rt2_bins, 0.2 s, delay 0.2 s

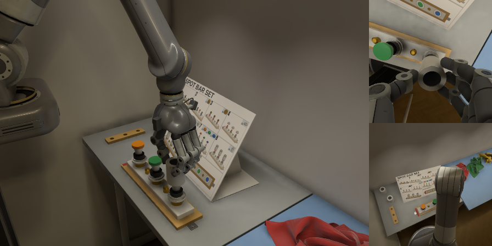R 413 -253 174, 0 -2 -100, 34 -94 2, 48, tips 0 -34 176, 30 27 177, 0 37 179, -30 26 177. Camera 76 -922 664, 43 78 -45, 87 -49 -2

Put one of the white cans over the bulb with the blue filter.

0 128 128 124 128 128 128 200 128 128 128 128 128 128 128 128 128 128 128 128
